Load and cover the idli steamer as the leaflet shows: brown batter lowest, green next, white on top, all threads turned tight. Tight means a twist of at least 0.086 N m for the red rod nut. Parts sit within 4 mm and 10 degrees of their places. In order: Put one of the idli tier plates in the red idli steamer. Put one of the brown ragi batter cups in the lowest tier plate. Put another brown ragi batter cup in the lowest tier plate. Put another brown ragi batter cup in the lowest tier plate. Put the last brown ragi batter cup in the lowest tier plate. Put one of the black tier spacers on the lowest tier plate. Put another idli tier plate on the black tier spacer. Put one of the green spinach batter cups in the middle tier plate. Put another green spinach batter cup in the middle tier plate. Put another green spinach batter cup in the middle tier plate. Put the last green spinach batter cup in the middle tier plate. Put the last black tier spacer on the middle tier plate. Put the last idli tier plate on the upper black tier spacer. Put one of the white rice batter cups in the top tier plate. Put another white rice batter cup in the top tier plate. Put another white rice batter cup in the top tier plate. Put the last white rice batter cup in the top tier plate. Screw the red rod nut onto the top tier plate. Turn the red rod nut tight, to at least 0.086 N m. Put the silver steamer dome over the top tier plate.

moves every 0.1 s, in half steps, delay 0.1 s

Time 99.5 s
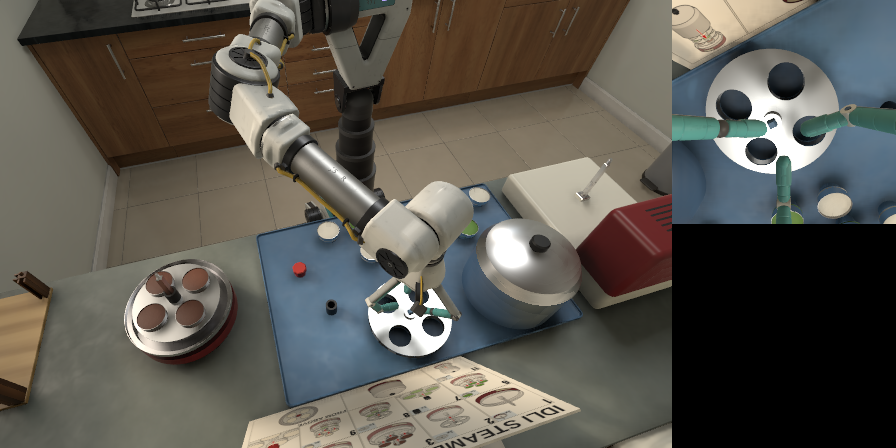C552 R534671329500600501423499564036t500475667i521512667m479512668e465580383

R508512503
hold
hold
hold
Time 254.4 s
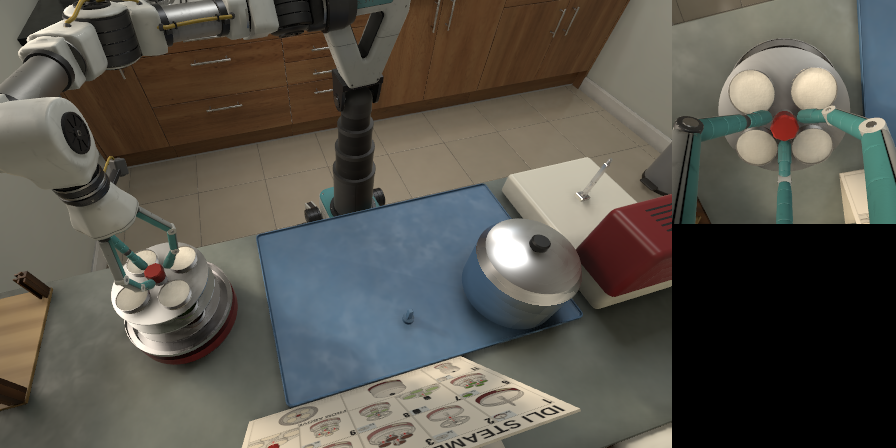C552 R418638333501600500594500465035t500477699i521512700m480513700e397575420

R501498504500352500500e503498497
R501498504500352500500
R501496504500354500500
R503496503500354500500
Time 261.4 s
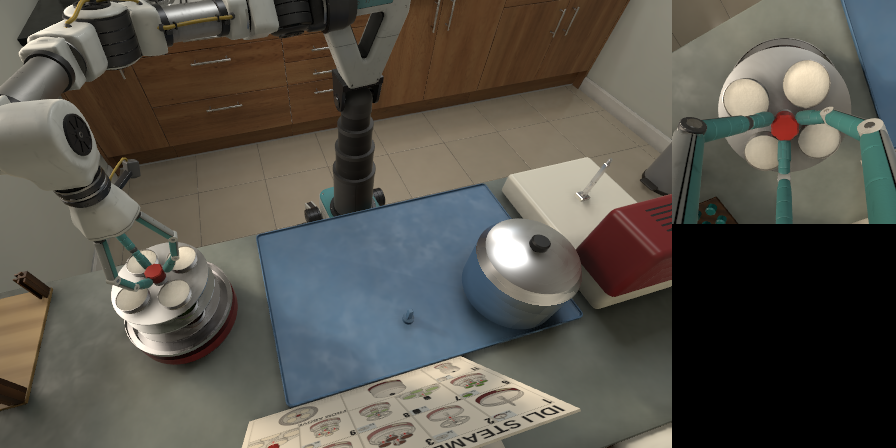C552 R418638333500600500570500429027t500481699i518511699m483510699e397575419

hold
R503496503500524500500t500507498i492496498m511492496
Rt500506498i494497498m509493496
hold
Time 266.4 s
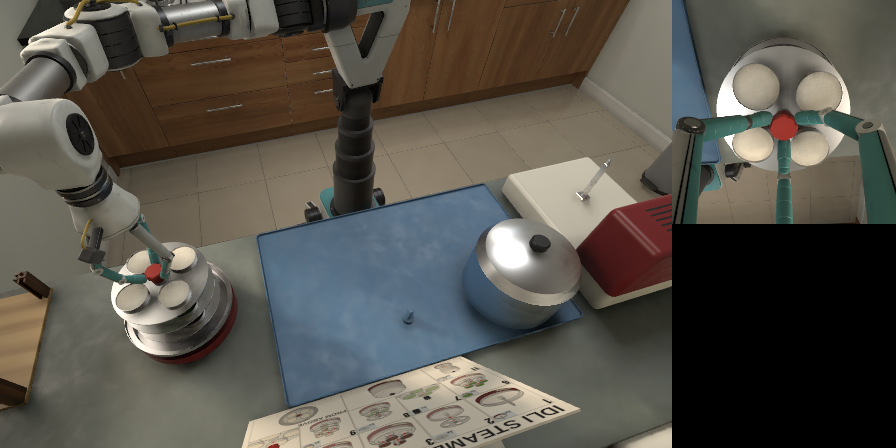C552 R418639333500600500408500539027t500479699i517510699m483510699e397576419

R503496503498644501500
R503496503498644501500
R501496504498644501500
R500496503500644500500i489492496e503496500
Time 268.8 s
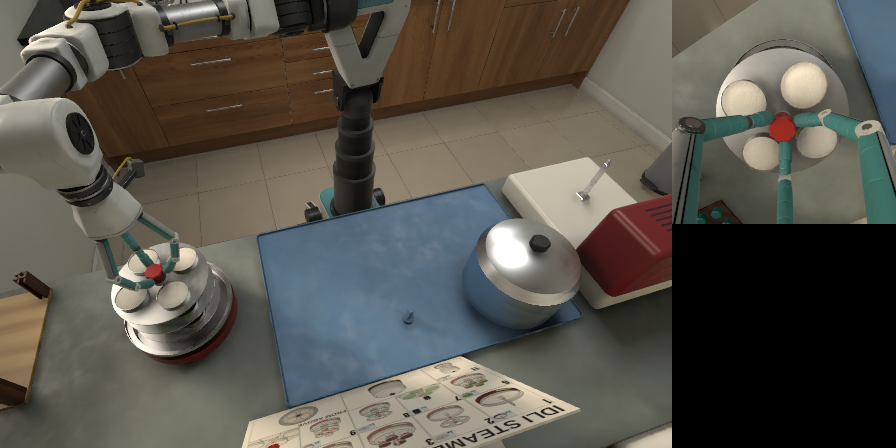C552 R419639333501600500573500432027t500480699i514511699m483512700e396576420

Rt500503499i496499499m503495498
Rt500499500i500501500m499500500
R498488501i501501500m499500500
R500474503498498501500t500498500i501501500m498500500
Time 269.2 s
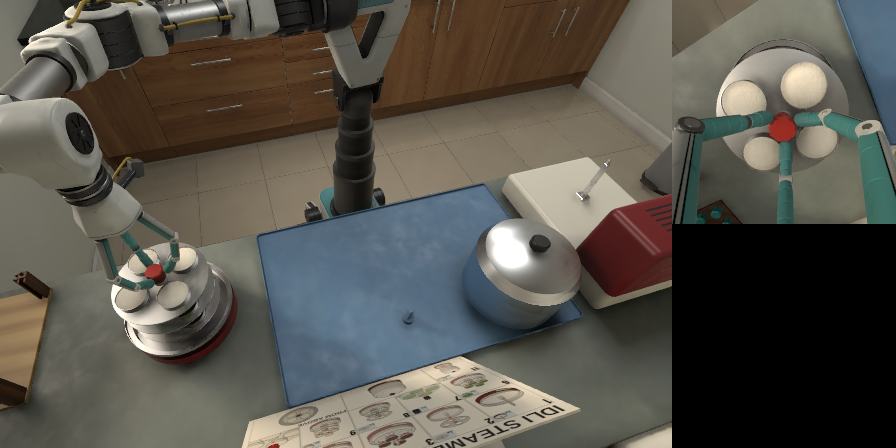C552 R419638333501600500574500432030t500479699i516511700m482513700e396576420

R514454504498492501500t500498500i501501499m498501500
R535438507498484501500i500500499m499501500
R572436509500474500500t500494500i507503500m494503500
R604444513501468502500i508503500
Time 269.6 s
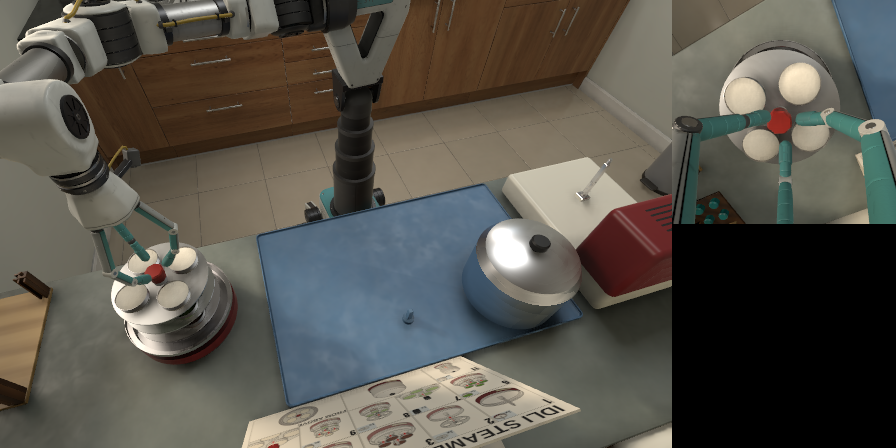C552 R421632333500600499577500436033t500476699i517512699m480514700e397574419

R628460516501464502500m496501499e533470471
R641472518501464502500i503501500
R645480517500464500500t500499500
R646486518500464500500
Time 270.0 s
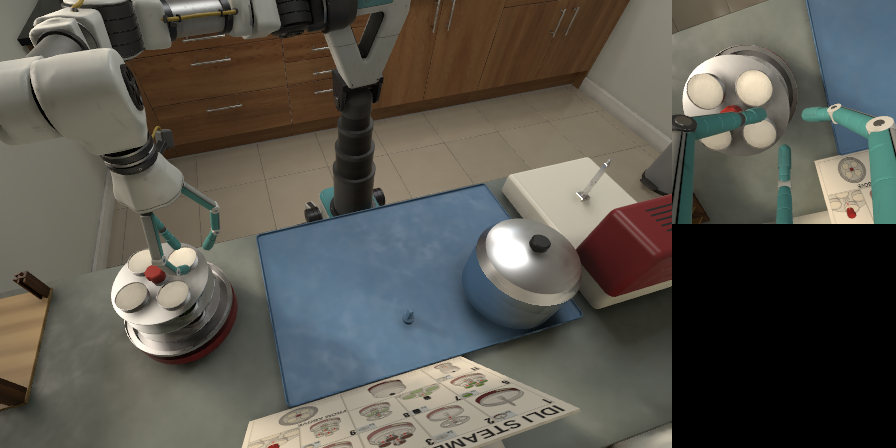C552 R440626335499600500588501452045t500471699i525515699m475515699e402570415

R646490518499466498500
R646494518500466497500
R646496518500468497500e560478456
R646498518502468499500
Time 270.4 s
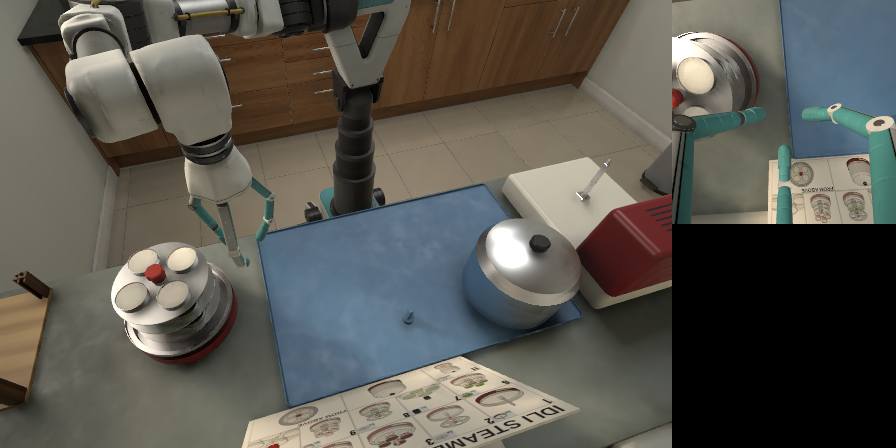C552 R463625337499600499595500469046t500470699i525515699m475515699e409566408

R648498517500468500500
R648500517500466500500
R646500518499466498500
R646500518499468498500
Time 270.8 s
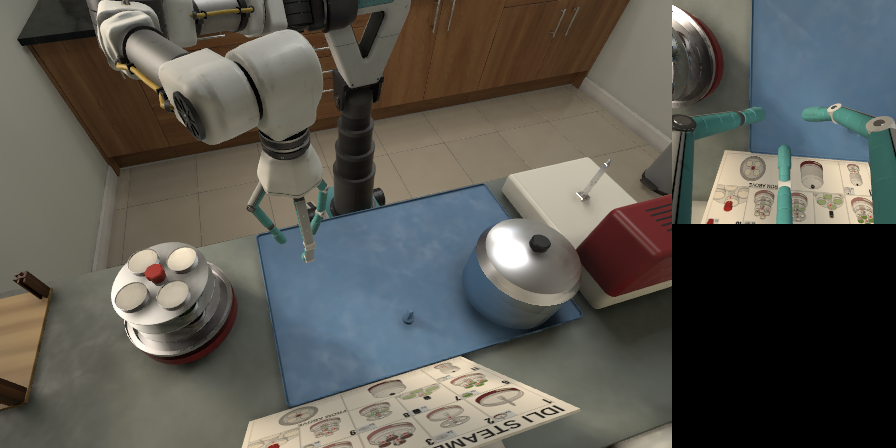C552 R486625339499600500599501487046t500470699i525515699m475515699e421562401

R646500518499468498500
R646498518502468499500e599486461
R648500517502468499500
R648500517500468500500
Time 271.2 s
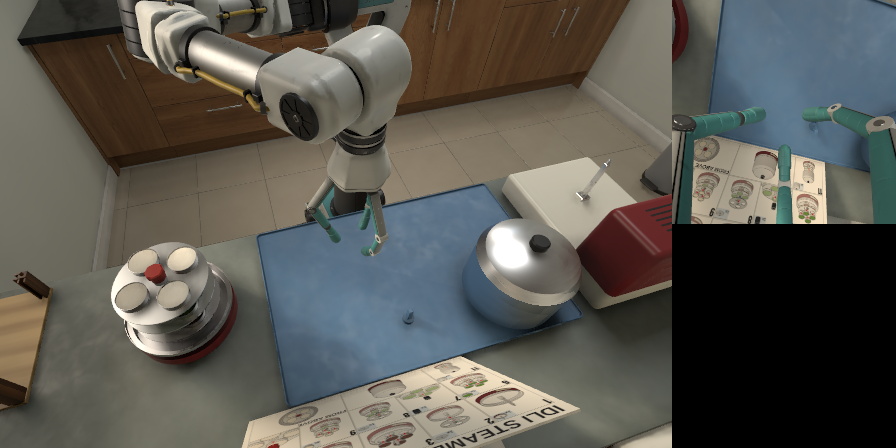C552 R509625341499600500600501504046t500470699i525515699m475515699e436560394

R646500518499468498500
R646498518499468498500
R646500518499468498500
R646500518499466498500
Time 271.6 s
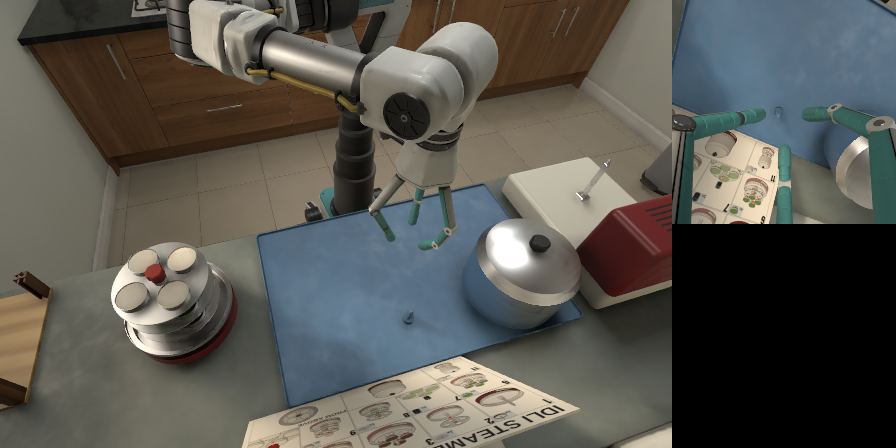C552 R533625343500600500598500522046t500470699i525515699m475515699e454558389

R646502518499466498500
R646502518499466498500
R646502518499468498500
R646504518499468498500
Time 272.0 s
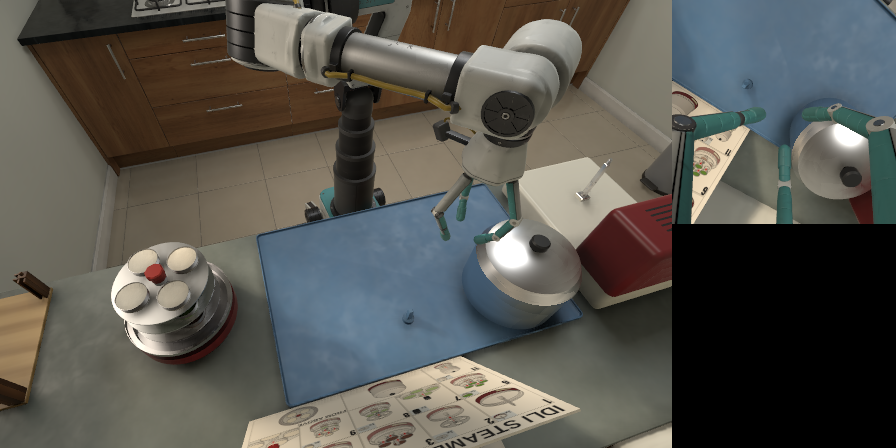C552 R556626345500600500592500539046t500470699i525515699m475515699e474559387

R646508518499466498500
R643510518499466498500
R635516517499466498500
R619520515497468500500
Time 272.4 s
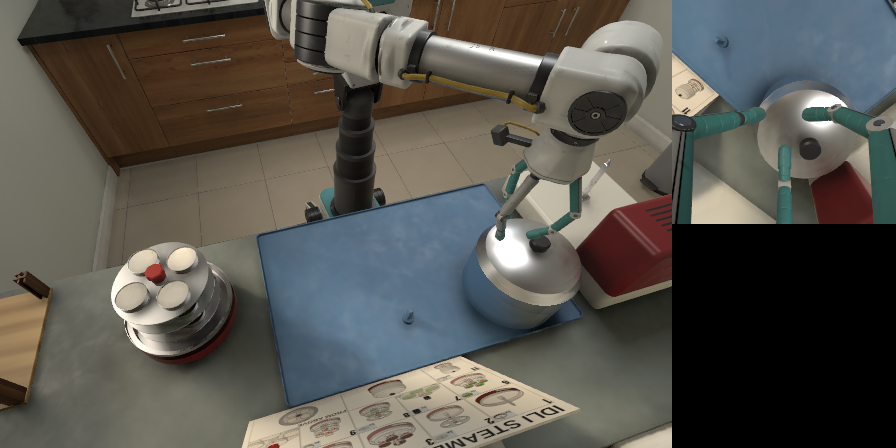C552 R579628347500600501583500555046t500470699i525515699m475515699e498562390

R591524513497474500500
R562524510497480500500
R533518508
R515510505499494498500
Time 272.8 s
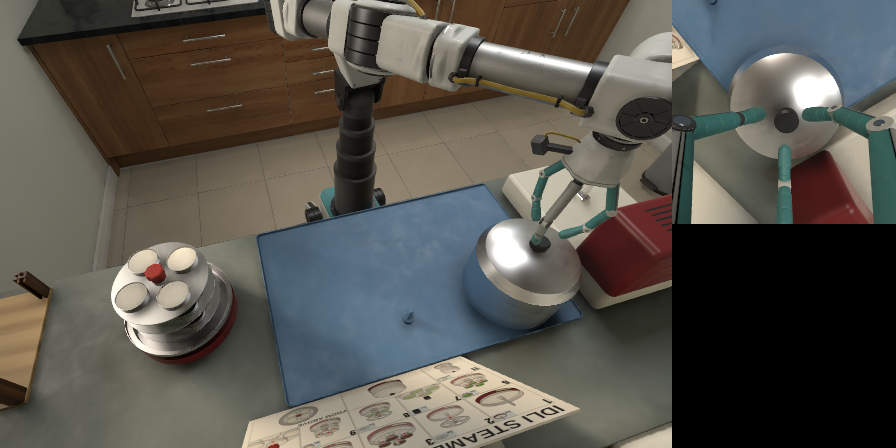C552 R593632349500600500575500567046t500470699i525515699m475515699e516567396

hold
hold
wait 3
R500500503
hold
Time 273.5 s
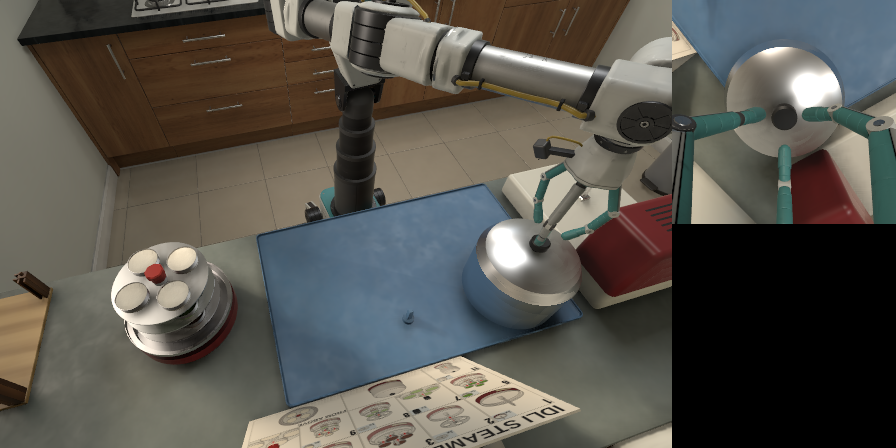C552 R594633349500600500573500568046t500470699i525515699m475515699e518568397

hold
R501508504
R501518504
R501532504
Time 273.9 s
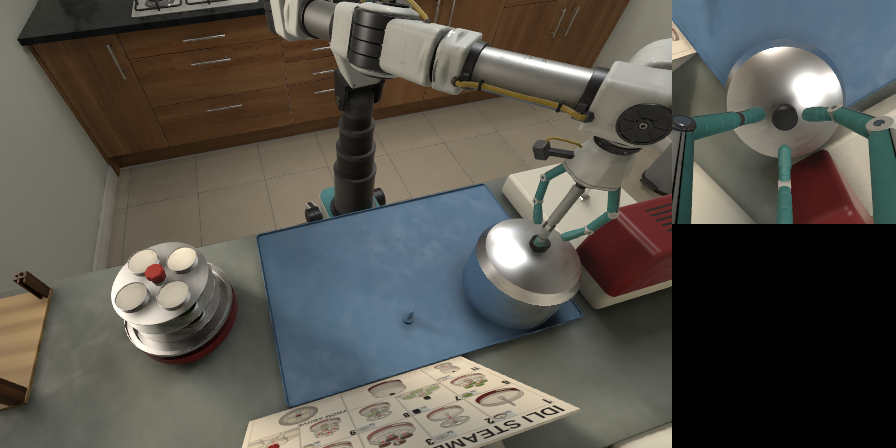C552 R594633349500600500573500568046t500470699i525515699m475515699e518569396

R500542503t500502500i499499500m501498500
R500542503t500503499i497497499m503497499
R500534503t500507499i491494498m509494498
R501520504t500501500i499499500m501500500
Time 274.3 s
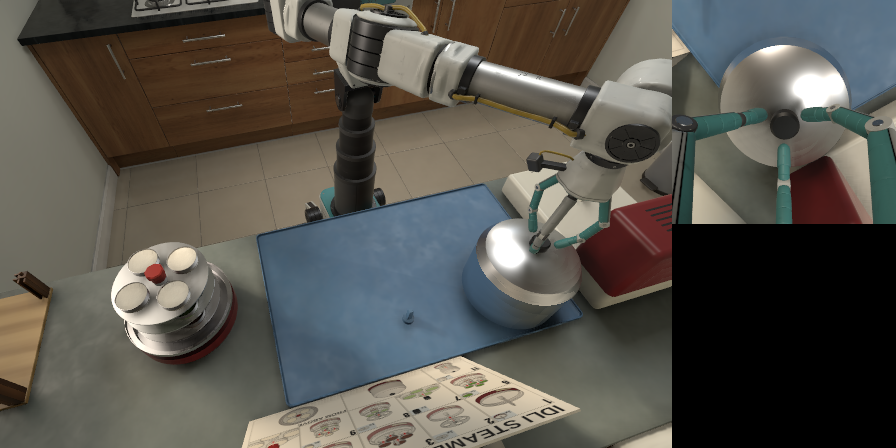C552 R594640348500600500573500568041t500473699i523513699m477513699e517571396

Rt500505499i494497499m506497499
Rt500497501i504503502m496502502
Rt500500501i500500501m500500501
Rt500502501i502501501m498501501
hold
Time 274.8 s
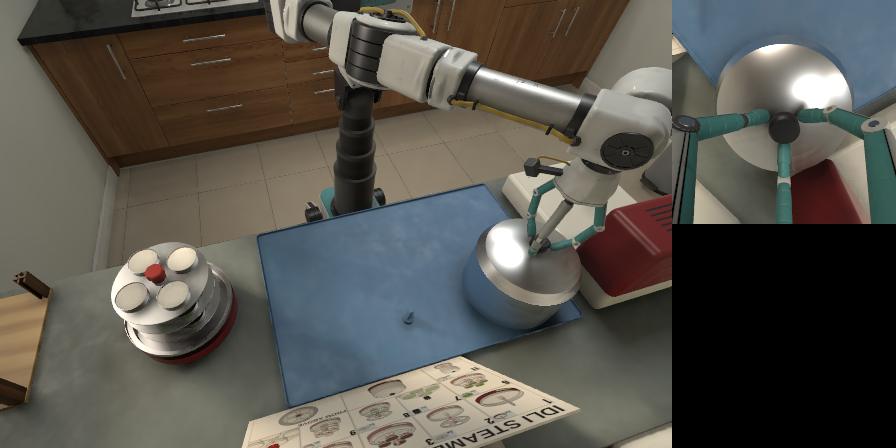C552 R594642349500600500573500568038t500474699i522513699m478512699e517573395

Rt500505500
Rt500504500
Rt500501500i498499500m502499500
Rt500504498i493496498m507496498
Rt500509497i487493496m513493496
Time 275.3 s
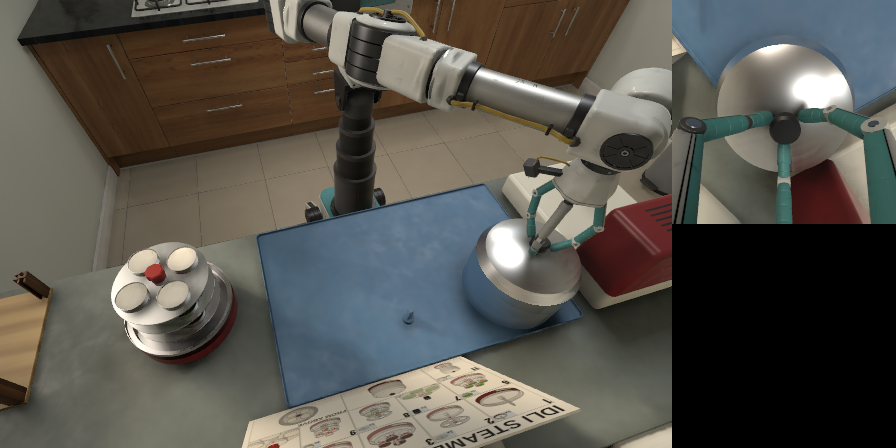C552 R594642348500600500573500568033t500479700i521512699m479512699e517573395

Rt500513495i483491494m517491494
Rt500513496i484491495m515491495
Ri485491495
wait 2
R501484504m515492495
R500468503
R491440502
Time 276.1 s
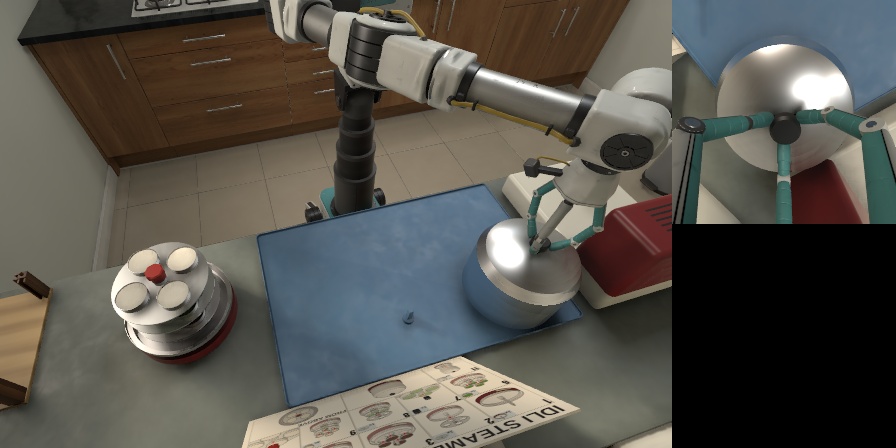C552 R594641349500600500573500568029t500481698i519511699m481511699e517573395

R476416503
R446402499
R415402497
R390412493
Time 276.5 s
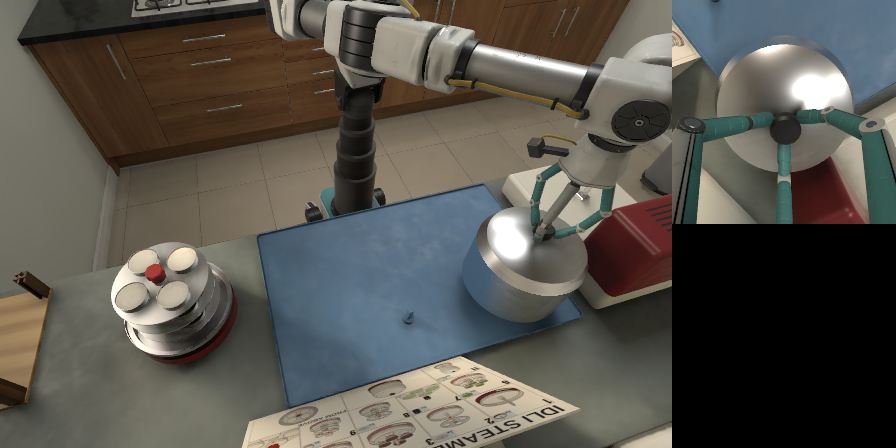C552 R590630348500600499573500568029t500481698i519511699m481511699e514567395

R373424492501500502500e380450472
R366434493e374458477
R363442492e376462483
R363448492
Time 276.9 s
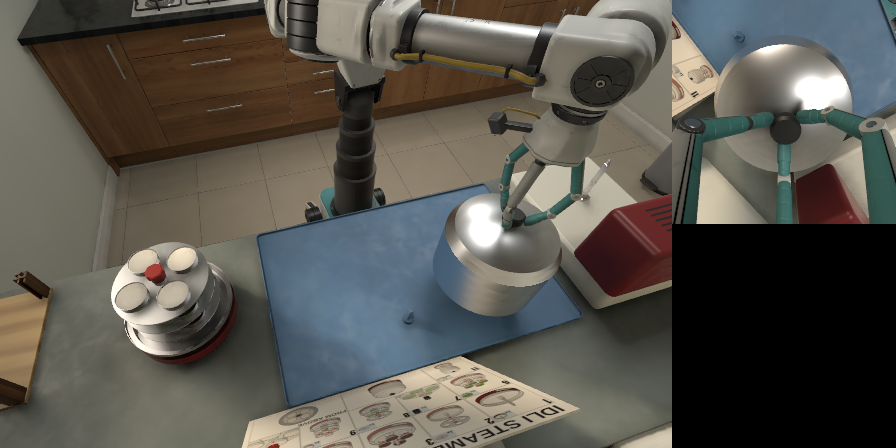C552 R570618346500600499573500568029t500481698i519511699m481511699e494558390

R360452492
R360456492
R357458492
R357462492
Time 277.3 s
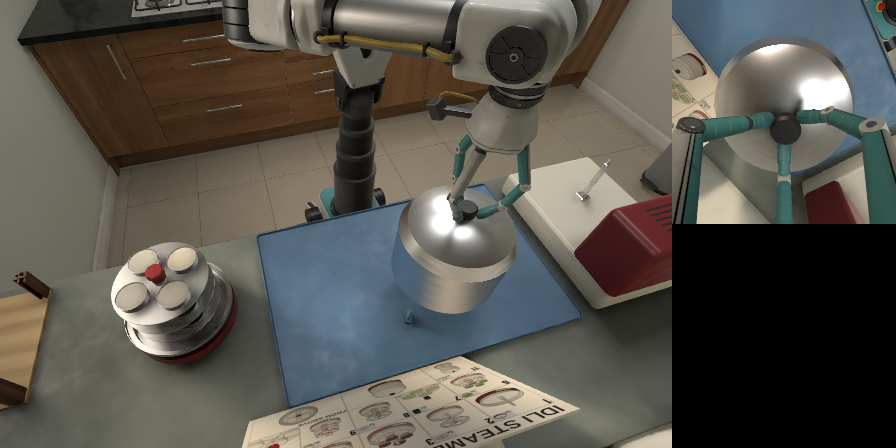C552 R548611344500600500573500568029t500481698i519511699m481511699e473554389

R359462491
R359464491t500511497i484491494m515490495
R359462491
R357462492
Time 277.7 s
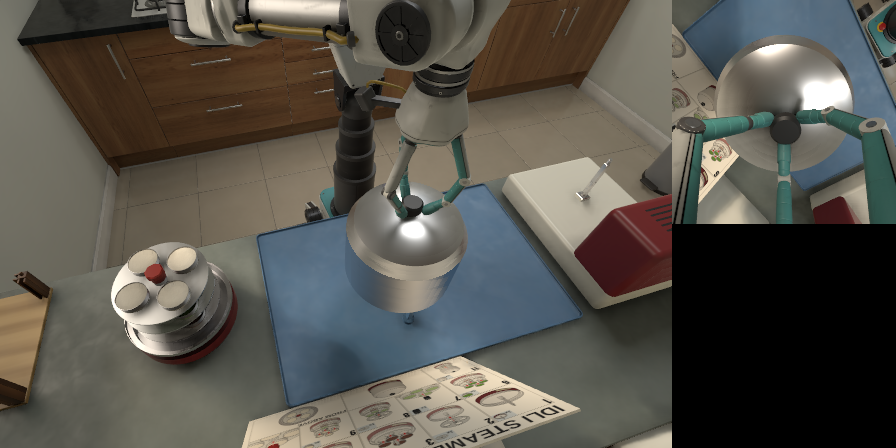C552 R525606342500600500573500568029t500481698i519511699m481511699e454553391

R357462492e403498532
R356462490
R358464489
R359462491
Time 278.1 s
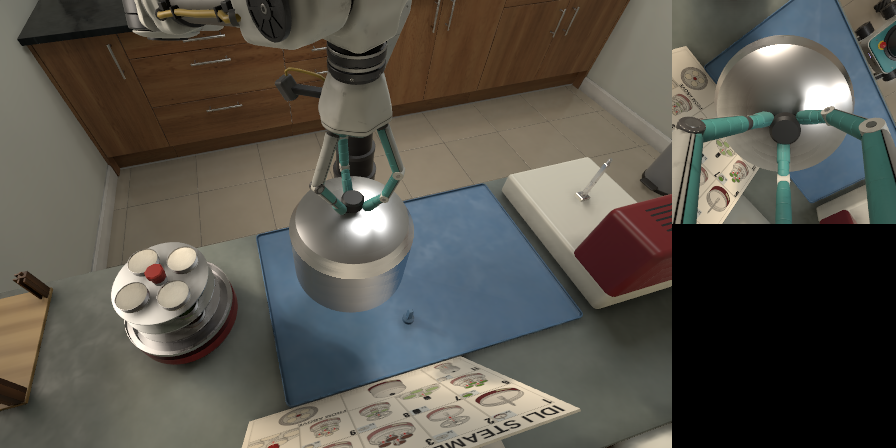C552 R502601340500600500573500568029t500481698i519511699m481510699e438552396

R359464491
R357462492
R357462492
R357462492
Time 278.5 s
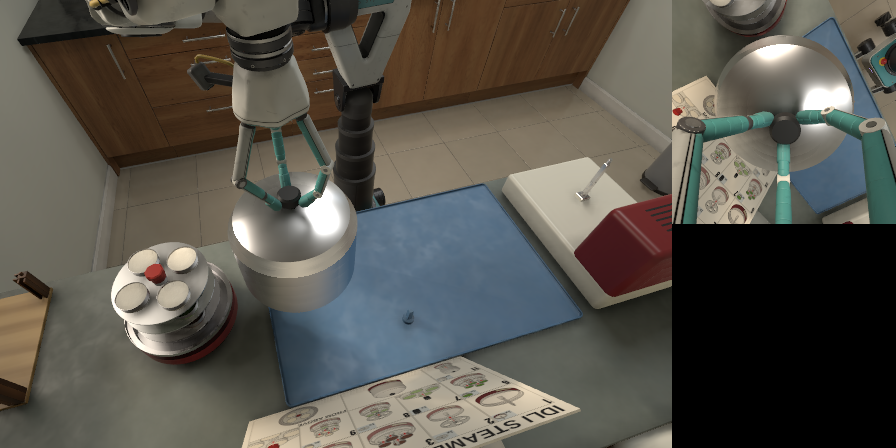C552 R479596338500600500573500568029t500481698i519511699m481510699e426554401

R357466492e448504535
R359470491e454494538
R357474492t500511497m516492494e458492537
R357478492e462498533
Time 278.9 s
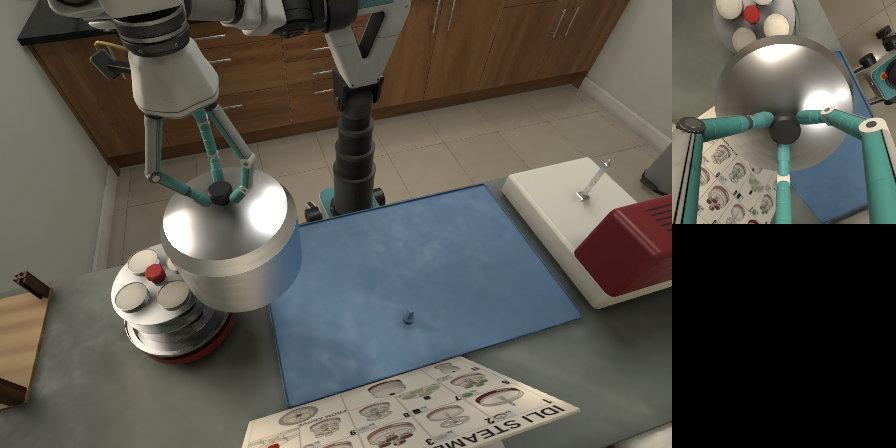C552 R456592336500600500573500568029t500481698i519511699m481510699e417554407

R355486492e466508527
R356502490e469514522
R362518491
R383544494
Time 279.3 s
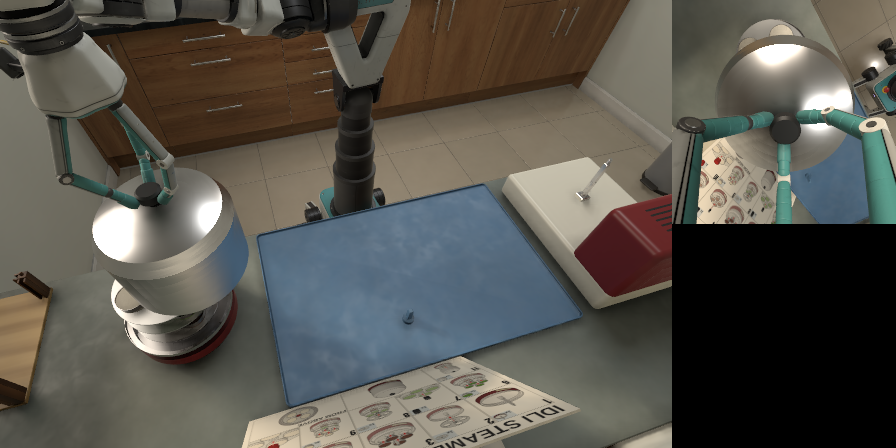C552 R433591334501600500573499568029t500481699i519511699m481511699e411554412

R408568495
R443582499
R473586502
R491582505
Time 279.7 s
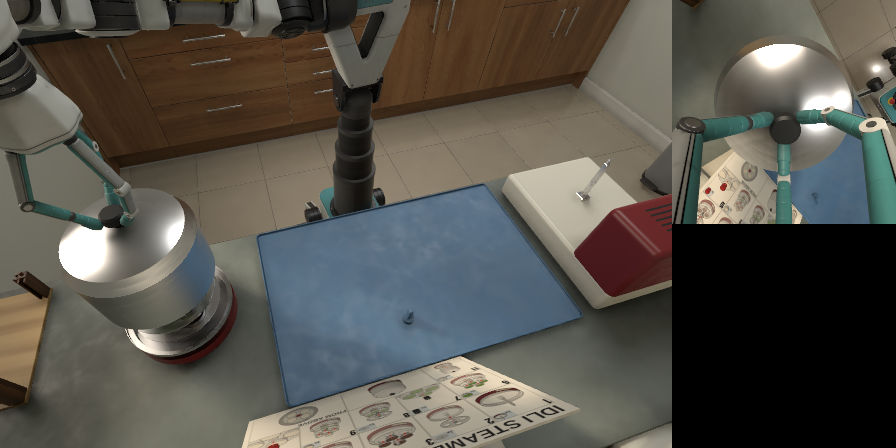C552 R419602332500600500573500568029t500481698i519511699m481511699e405560415

R500580506
R502580506
R503578503i485490494
R501566504
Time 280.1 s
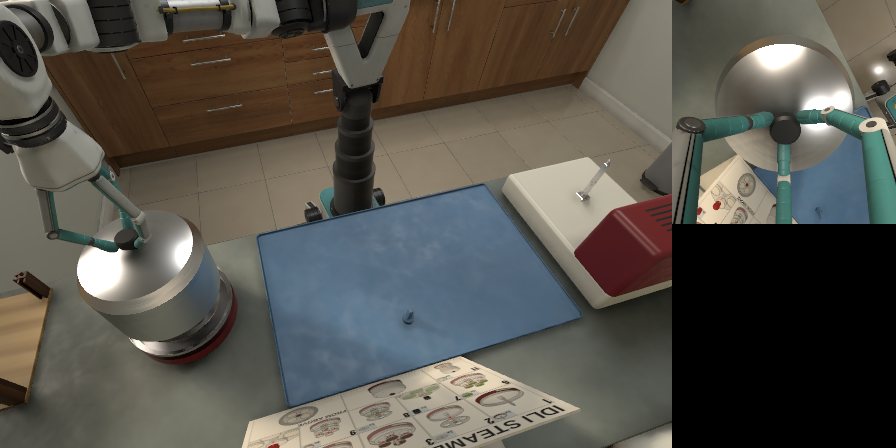C552 R418616333500600500573500568029t500481699i519511699m481511699e401567417

R501550504
R502528506
R502512506
hold
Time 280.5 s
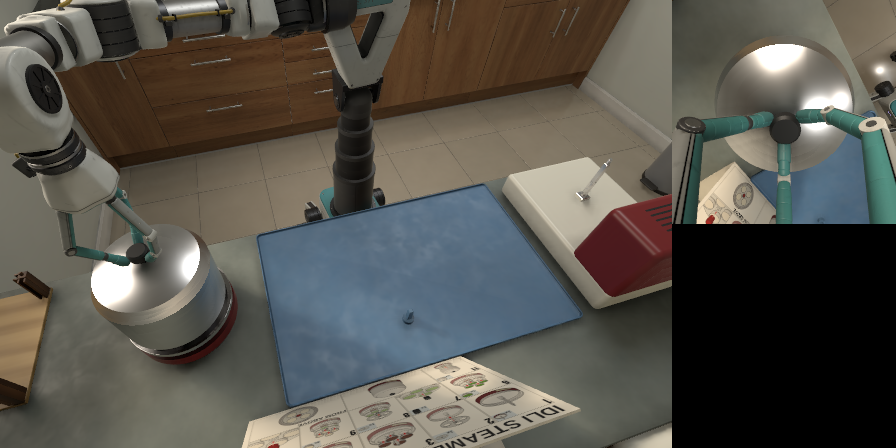C552 R418625333500600500573500568029t500481699i519510699m482511699e398571418

hold
Rm515490495
hold
hold
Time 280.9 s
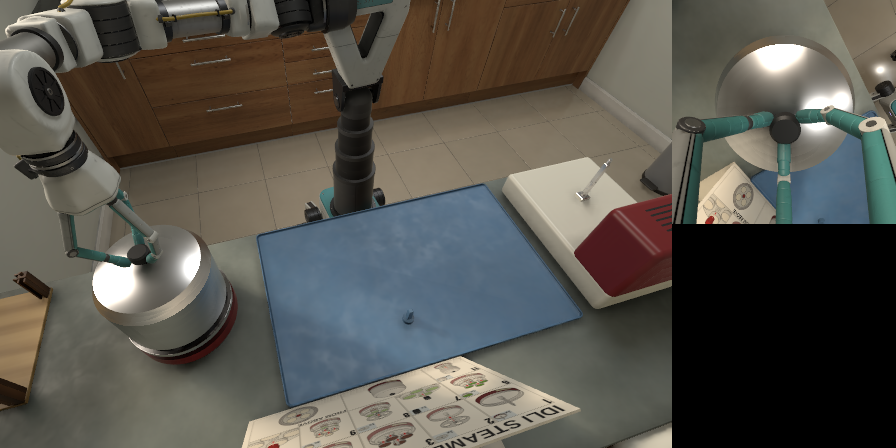C552 R418625333500600500573500568029t500481699i519510699m482510699e398571418

hold
Ri484492495
R504492505
hold
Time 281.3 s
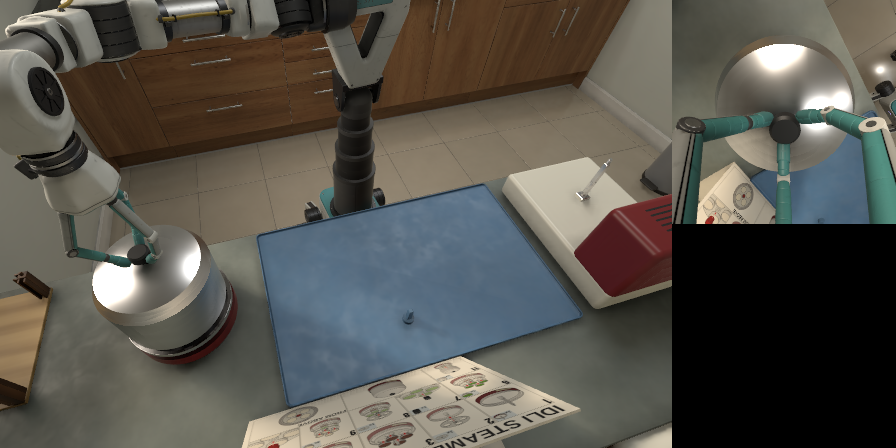C552 R418625333500600500573500568029t500481699i519510699m481510699e398571418

hold
R505494503
R507498502
R508502503
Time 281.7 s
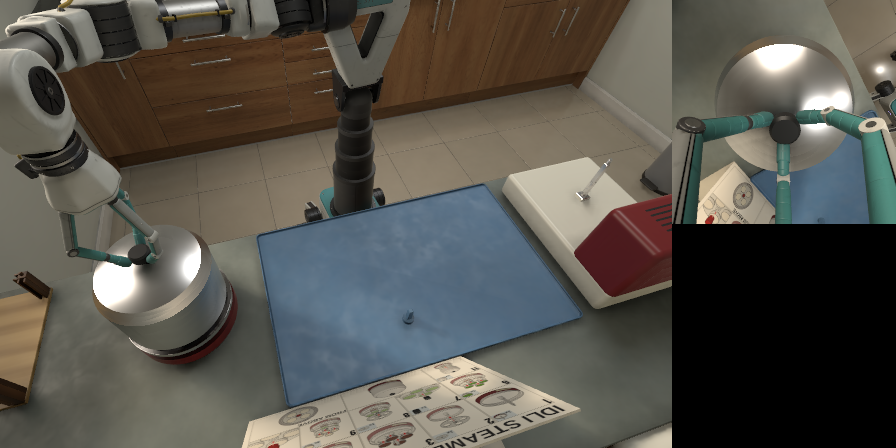C552 R418625333500600500573500568029t500481699i519511699m481510699e398571418

R505504503
R504506505
R502506506
R504506505
